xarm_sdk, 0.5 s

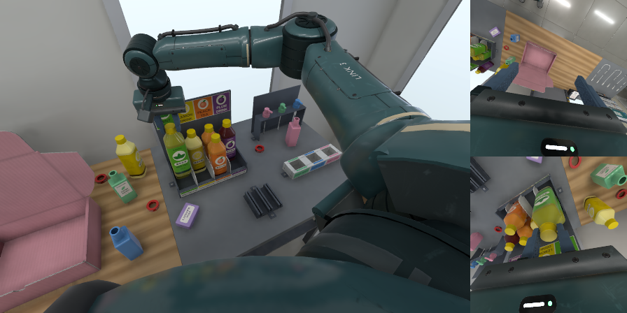R 560 -162 286, 19 -9 -98, 42 91 0, 32. L 382 337 664, 0 0 -100, 0 100 0, 110. Base. Head -36 46. Camera 95 -48 625, 56 -41 -72, -59 -81 0
right.set_servo_cartesian([560.4, -162.3, 285.5, -179.8, 11.9, 155.2])
right.set_gripper_position(247)
left.set_servo_cartesian([382.1, 337.2, 664.0, -180.0, 0.1, -180.0])
left.set_gripper_position(850)
base.move(0.0, 0.0, 0.0)
head.move(-36.3, 45.8)

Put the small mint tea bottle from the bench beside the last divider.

right.set_servo_cartesian([566.9, -161.5, 258.3, -179.8, 11.9, 155.7])
right.set_gripper_position(4)
left.set_servo_cartesian([381.6, 337.3, 664.0, -180.0, 0.1, -180.0])
